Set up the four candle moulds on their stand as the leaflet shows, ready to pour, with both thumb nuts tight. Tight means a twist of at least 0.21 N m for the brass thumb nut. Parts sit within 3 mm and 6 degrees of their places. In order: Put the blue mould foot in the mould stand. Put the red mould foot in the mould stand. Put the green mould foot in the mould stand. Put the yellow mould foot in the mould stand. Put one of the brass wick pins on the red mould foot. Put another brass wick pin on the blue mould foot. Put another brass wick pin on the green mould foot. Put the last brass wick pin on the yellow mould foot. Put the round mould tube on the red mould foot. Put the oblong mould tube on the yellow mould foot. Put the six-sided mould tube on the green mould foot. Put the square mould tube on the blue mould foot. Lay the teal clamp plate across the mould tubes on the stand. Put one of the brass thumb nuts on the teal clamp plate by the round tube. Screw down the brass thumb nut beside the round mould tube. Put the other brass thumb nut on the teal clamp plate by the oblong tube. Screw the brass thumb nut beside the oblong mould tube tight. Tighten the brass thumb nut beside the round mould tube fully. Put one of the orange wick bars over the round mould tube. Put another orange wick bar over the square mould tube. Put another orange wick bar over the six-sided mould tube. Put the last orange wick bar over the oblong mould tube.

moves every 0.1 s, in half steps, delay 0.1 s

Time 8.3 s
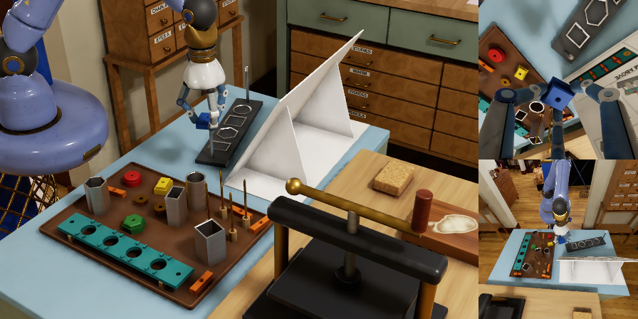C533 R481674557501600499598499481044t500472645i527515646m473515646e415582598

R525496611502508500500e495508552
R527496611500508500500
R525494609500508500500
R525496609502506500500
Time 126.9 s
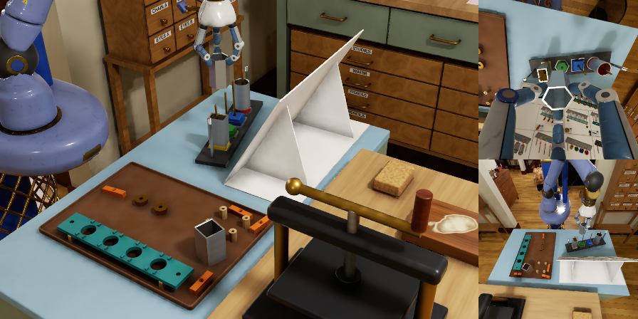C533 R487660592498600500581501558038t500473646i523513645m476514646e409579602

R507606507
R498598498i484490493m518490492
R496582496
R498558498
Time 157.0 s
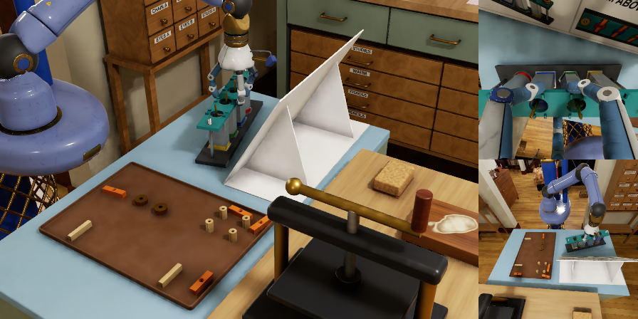C533 R495687599496600503425499434061t500467645i526510644m453527647e424606628

Rt500477501i523517502m489507500
Rt500482501i520515502m492505500
Rt500492501i510508501m497502500
Rm502499499
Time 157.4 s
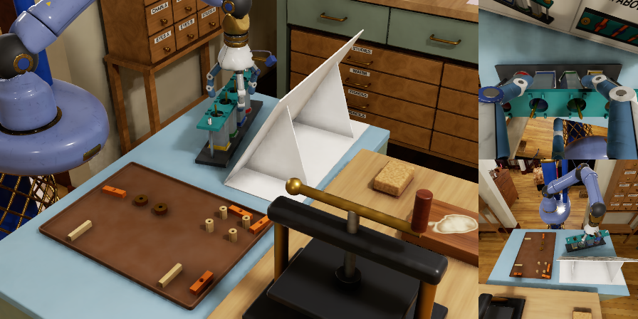C533 R495687599496600503425499434098t500446646i546526646m444532647e424606628

Rt500501500m504498499
Rm504498500
Rm504498500
Rm504498500
Rm504498500
Rm504498500
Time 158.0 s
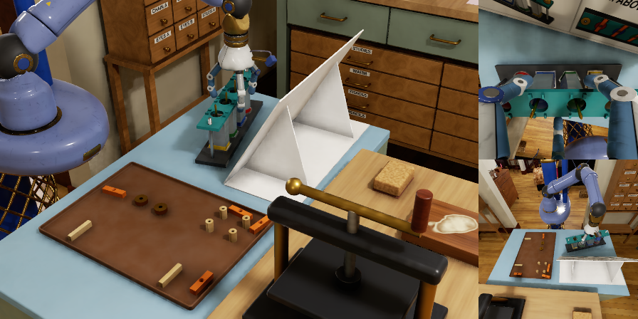C533 R495687599496600503425499434092t500447646i546527646m450529647e424606628

Rm504498500
R500490498
R498472498
R493450489500496500500
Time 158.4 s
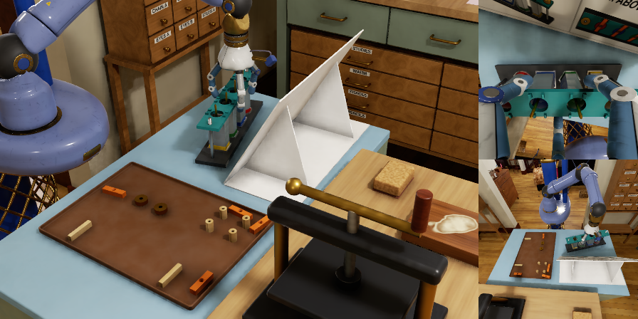C533 R495686599496600503425499434090t500447646i546527646m454527647e424606628

R485428472500490500500
R473426447500482500500t500505500i496497500m504497500
R460450421500476500500t500510500i491495500m509495500e481458472
R451480409500472498500t500512500i490494500m510494500e485464470
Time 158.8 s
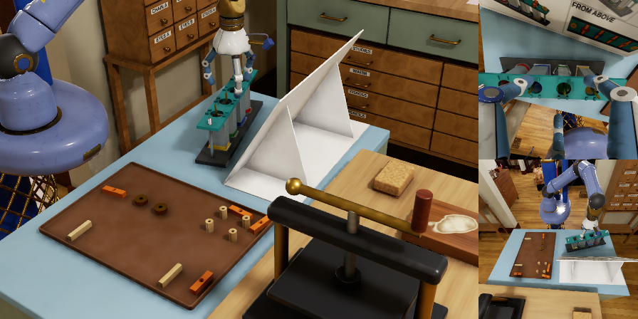C533 R491672590497600503431500427084t500450646i544525647m456525647e419596623

R448500402500468498500t500512500i490494500m510494500e489468467
R448510402500468500500t500512500i490494500m510494500
R448514402498468500500t500512500i490494500m510494500
R448514402498468500500t500501500i496498500m504498500
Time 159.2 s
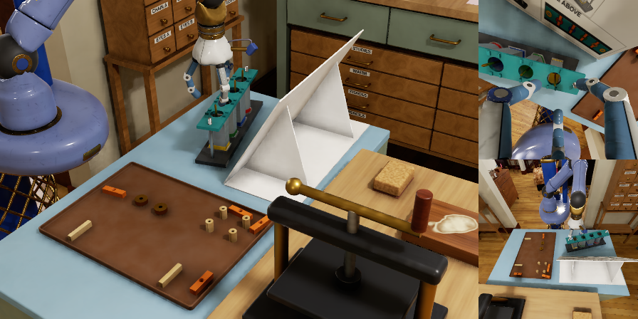C533 R480672570498600503449501414055t500466647i532518647m469518647e417589615

R448512402498468500500t500505499i493496498m507496498
R450512400498468498500t500502500i499499500m501499500e503486452
R448514402498468498500t500504500i496498500m504498500
R448514402498468500500t500506498i492495498m508495498
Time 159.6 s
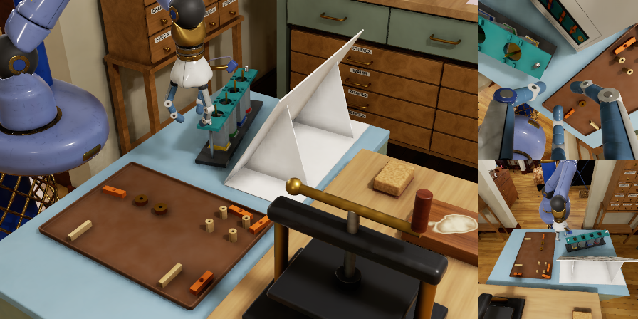C533 R470674551499600502469501405043t500471646i526515646m474515646e418586606

R448512400498468500500t500501500i499500500m501500500
R448516402498470500500t500503499i497499499m503498499
R450522404498470498500t500498501i502501501m498502501e510502439
R456540417498472498500
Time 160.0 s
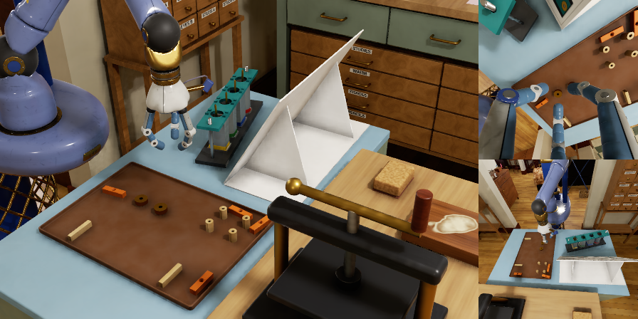C533 R458678528499600501494501400035t500474646i522513645m478513645e419585590

R470568441498480500500m498501501
R481586466498490500500
R491588487498496500500
R498572498
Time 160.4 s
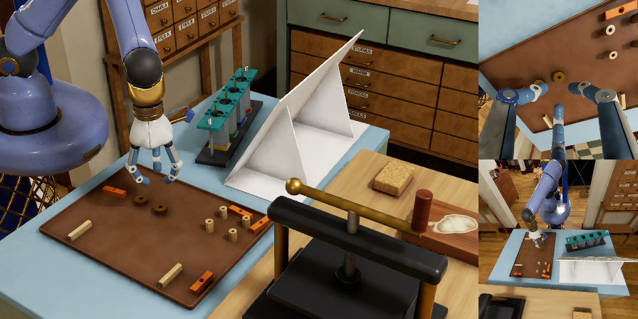C533 R452691517500600500507500400038t500473646i523513646m477514646e424589582

R500550502
R500530502e514516497
R500512500
hold
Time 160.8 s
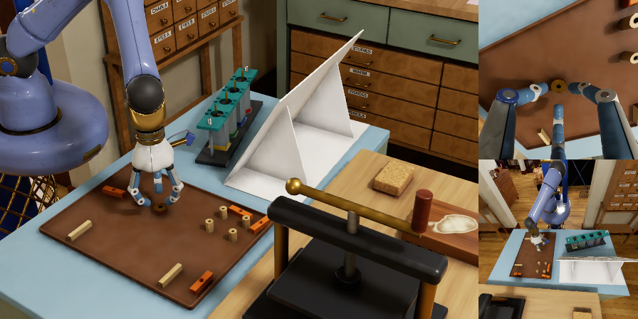C533 R452703516500600500507500400038t500473646i523513646m476514646e428594579

hold
hold
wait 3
R502516502
R502530502
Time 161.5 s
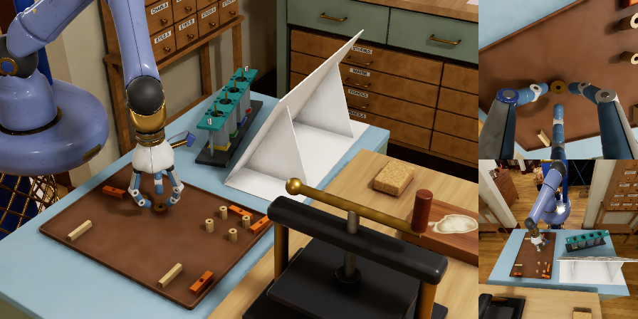C533 R452703516500600500507500400038t500473646i523513646m476514646e428594579

R502534500
R500526500500500498500
R500514500
R500504500
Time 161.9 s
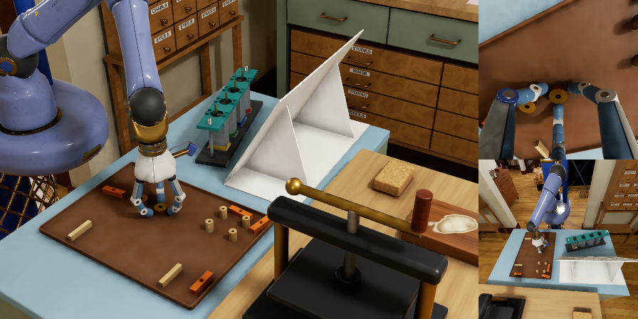C533 R452710517500600500507500400038t500473646i523513646m476514646e430597578

R500500500
Rt500502500i499499500m502499500
Rt500507500i494497500m507496500
Ri495497500m505497500
Rt500503499i495498498m505497498
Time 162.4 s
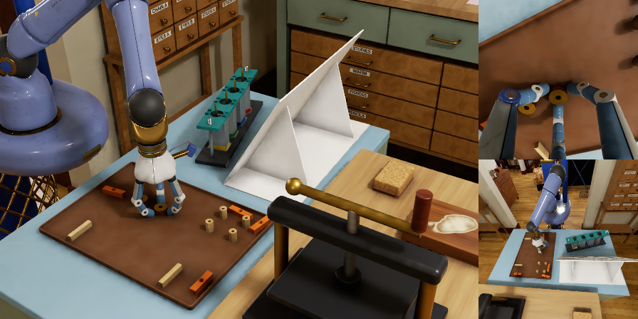C533 R452710516501600500507500400028t500478646i520511646m481511647e430597577

Rt500501500i499500500m501499500
Rt500502500i499499500m502499500
Rt500506498i494496498m507496497
Rt500509496i489493495m512493494
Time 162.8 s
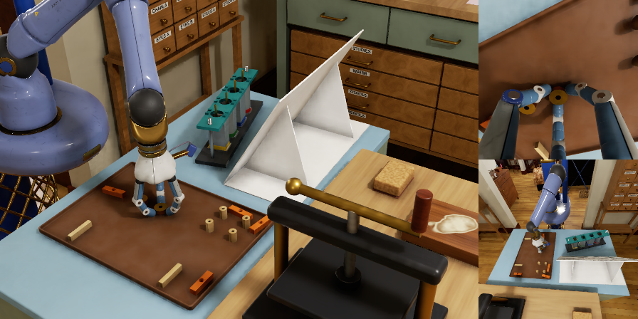C533 R452710517501600500507500400026t500479646i519510646m482510646e430597577

Rt500507497i491495496m509495496
hold
R500496500m509495496
R500480500
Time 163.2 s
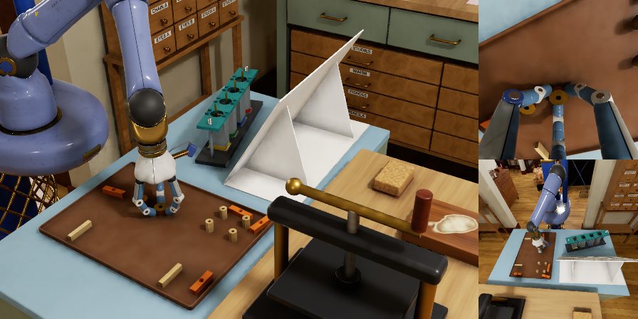C533 R452710516501600500507500400025t500480646i518510646m482510646e430597577

R500458502i491495496
R505430513500498500500i491494496m510495496
R510410523500496500500t500508497i490494495m510494495e466460539
R518406544500492500500i489493494m512493494e463458548
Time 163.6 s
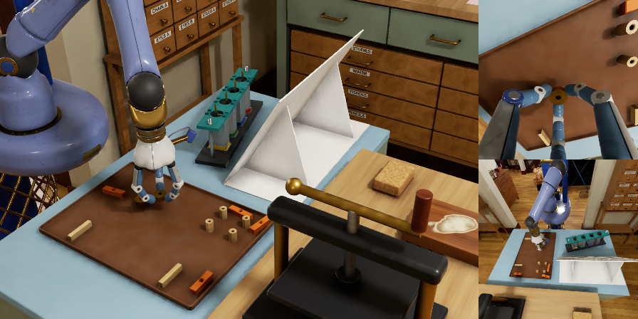C533 R453696519501600500508499400024t500480646i518510646m483510646e425590582

R526416563502488502500t500509496i488493494e460462552
R532436580502484502500e462468554
R537454590500482502500
R542466599500480500500
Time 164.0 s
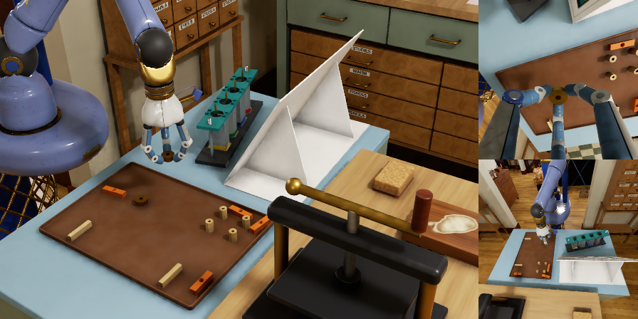C533 R459683532501600500517500402024t500480646i518510645m483510646e418584591

R542474601502480500500
R542478601502480500500
R542478601500480500500e481498544
R542478601500480500500
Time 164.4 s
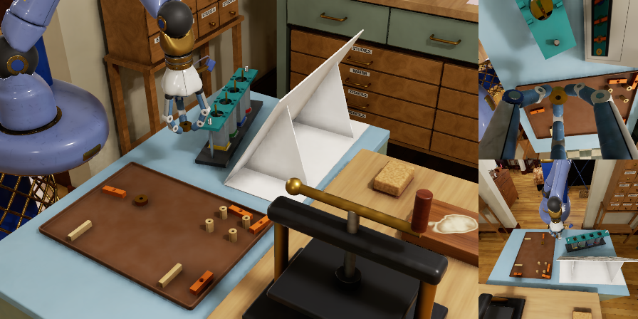C533 R468677554501600500532499405024t500480646i518510645m483510646e412580601

R542478601502480500500
R542478601502480500500
R542476601500480500500
R542478601500480500500e499512534
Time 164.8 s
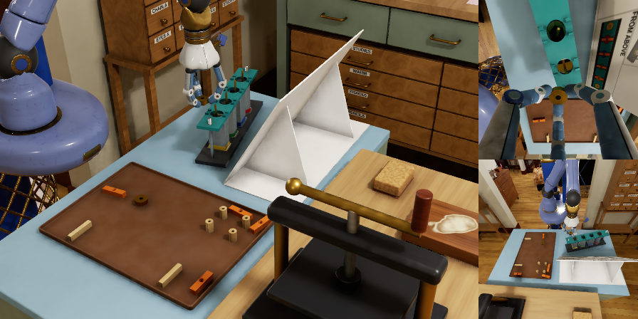C533 R477672575500600499545499411024t500480646i518510645m483510646e409580609

R542478599502480500500e504516535
R542478601502480500500
R542478601502480500500
R542478601500480500500
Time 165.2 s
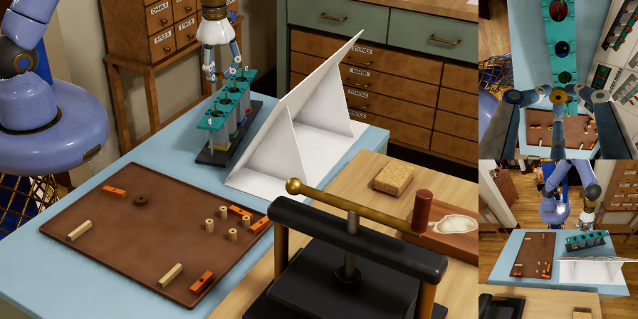C533 R487667600500600499560500420024t500480646i518510645m483510646e410585618

R542478601500480500500
R542478601502480498500
R542480599502482498500e526538525
R539496594502482500500
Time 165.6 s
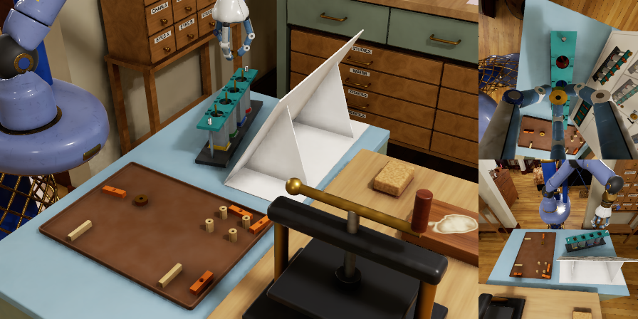C533 R495662621500600499570499429024t500480646i518510645m483510646e414591623

R534520584502484500500
R523546551502490498500
R510564517
R502558500
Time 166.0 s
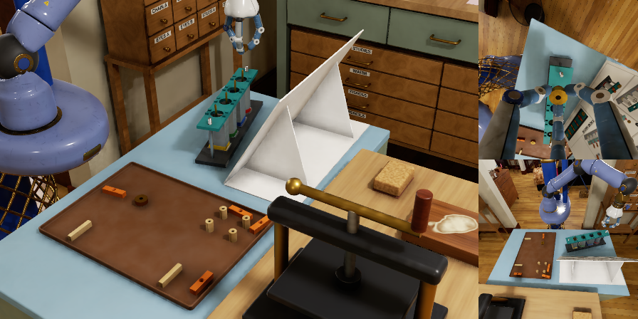C533 R500671633500600500576500435024t500480646i518510645m483510646e419599627

R498538498
R498518498
hold
hold
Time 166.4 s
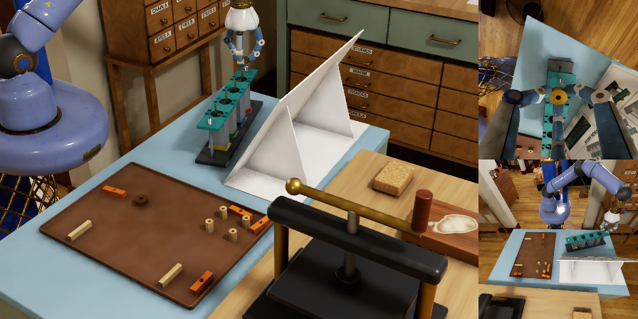C533 R500676633500600500576500435024t500480646i518510645m483510646e420600628

R500498500
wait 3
R500500500
R504502504
R505504507
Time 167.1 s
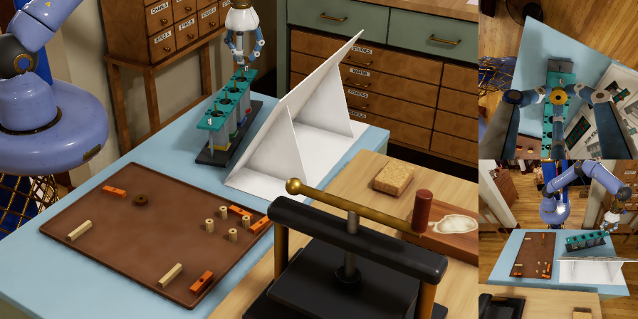C533 R500676633500600500576500435024t500480646i518510645m483510646e420600628

R507504507
R507504507
R505504507502498498500
R503504506
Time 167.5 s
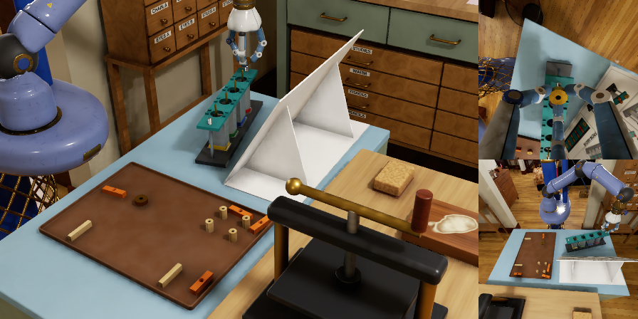C533 R502678635501600501576500435024t500480646i518510645m483510646e421602628

R502506504
R502510502
R500512500
R500510500
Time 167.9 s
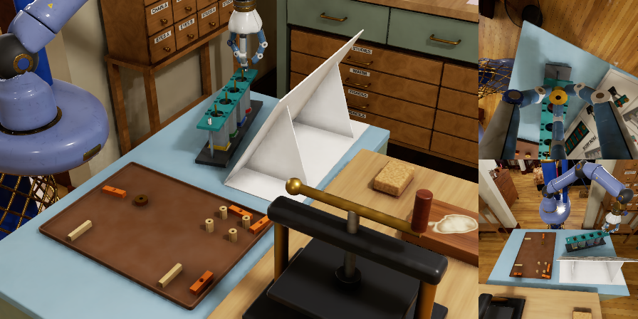C533 R502680635501600501576500435024t500480646i518510645m483510646e422603628

R500510500
R500510500
R500512500
R500508500
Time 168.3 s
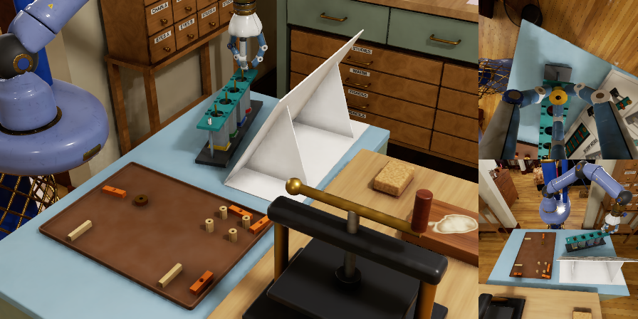C533 R502682635501600501576500435024t500480646i517510645m483510646e422604629

R500498500
hold
hold
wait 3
R502500502498502502500
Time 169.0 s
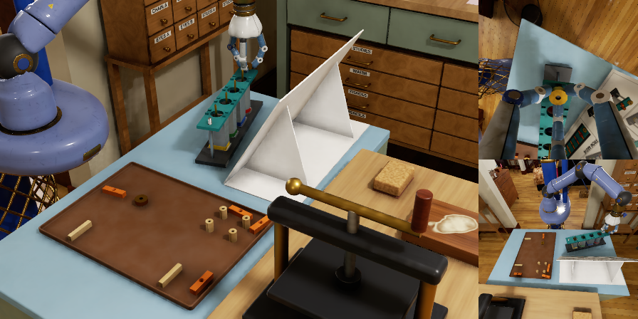C533 R502682635501600501576500435024t500480646i517510645m483510646e422604628

R502498504498510502500
R502498502498546502500
R502498502500584500500
R502498502500604498500
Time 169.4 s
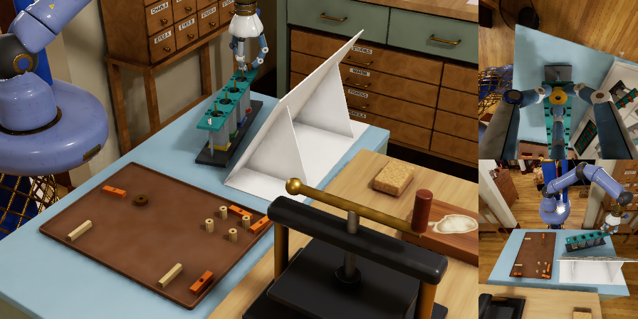C533 R503682635499600500552500415024t500480646i517510645m482510646e423606630

R502498502500608498500
R502498502500608498500e496516520
R502498502500608498500
R500498502500610498500
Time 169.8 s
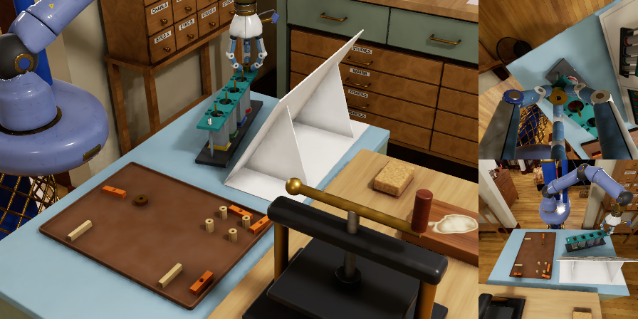C533 R503682636500600500476500403024t500481645i517510646m482511646e422609633

R502498502500610498500
R502498502500608500500
R502498502500600500500t500506498i491494496m509494496e501518514
R500498502500566500500t500502500i496498499m503498499
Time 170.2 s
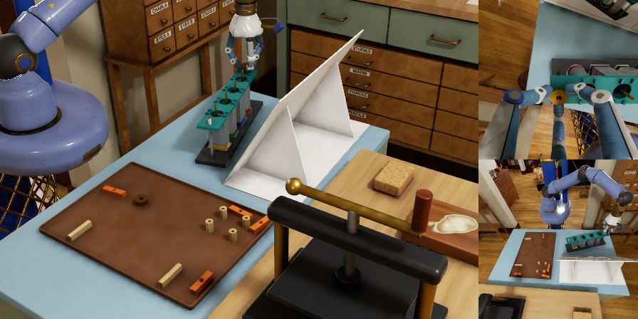C533 R503682636500600500415499447024t500481645i518510646m483511646e422611636

R500498502t500499500i500500499m499500500
R500498500500496500500t500499499i500501499m498500500
R500498500500476500500t500498499i500501499m497500500
R500498500500440500500t500497500i501501500m497501500
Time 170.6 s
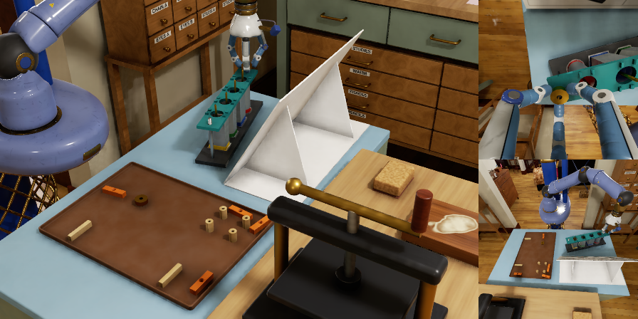C533 R503682636500600499414499450028t500479645i520512646m481512646e422612636

R500498500500408500500m498501500
R500500500500394500500t500499500
R500500500502392500500e501488488
R500498498502390502500t500499500m499500500
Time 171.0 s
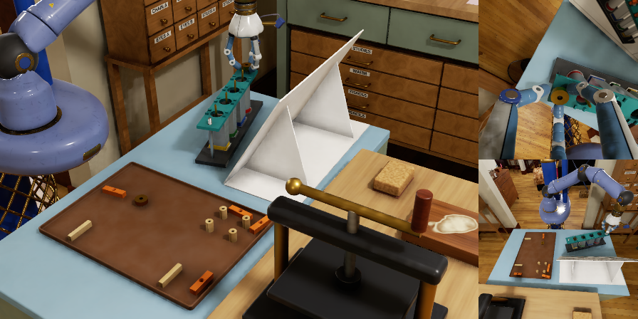C533 R503682636500600499459500409031t500477645i521512646m479513646e422609634

R500500498500390500500t500498501i501501500
R500500500500390500500t500498501m499500500
R498500500500390500500t500498501
R500498500500390500500e503490486
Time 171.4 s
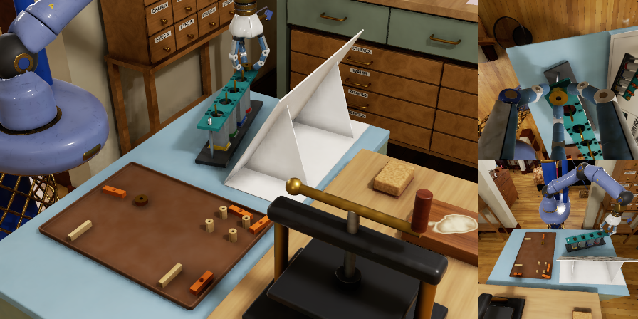C533 R503682636500600500538500408034t500475646i522513646m478513646e422606631

R500498500500392502500
R500498500500392502500m499500500
R500500498500390502500
R498500500502390500500e504488484
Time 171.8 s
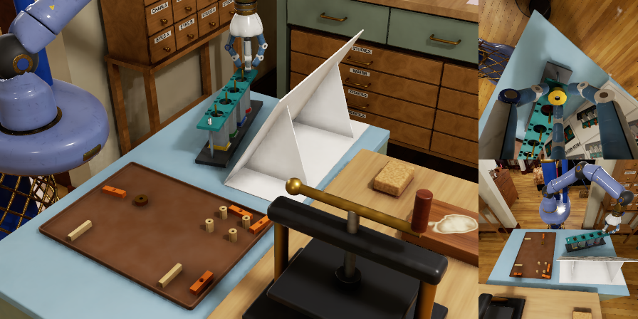C533 R503682636500600499593500463035t500475646i522513646m478513646e423604627

R500500500502390500500
R500498500500392502500
R500500500500390502500
R500500500500390500500
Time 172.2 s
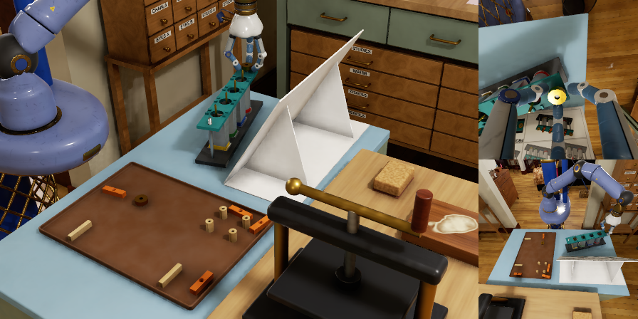C533 R503682636500600500586500551035t500475646i522513646m477513646e424601622

R498498500500392500500e503494486
R498498500500392500500
R500500500500390502500
R500500500500390502500
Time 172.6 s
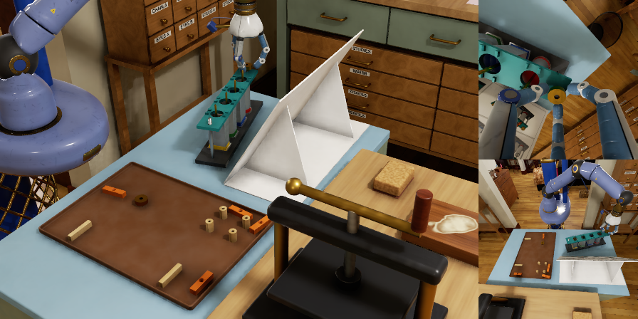C533 R503682636500600500522500597035t500475646i522513646m477513646e425600618

R500500500500390500500
R500500500500392500500e504494484
R500500500500392502500
R500500500500390502500
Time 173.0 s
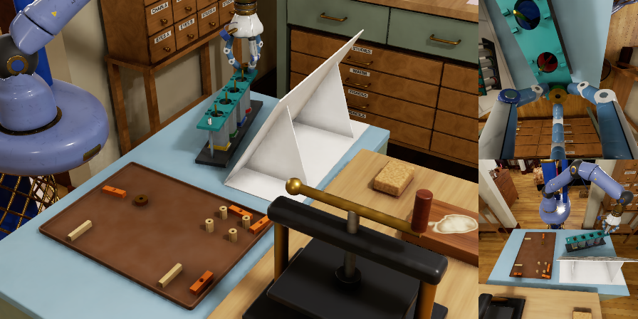C533 R503682636500600499445500584035t500475646i522513646m477513646e427599614

R500500498502398500500
R498498500502434500500
hold
hold
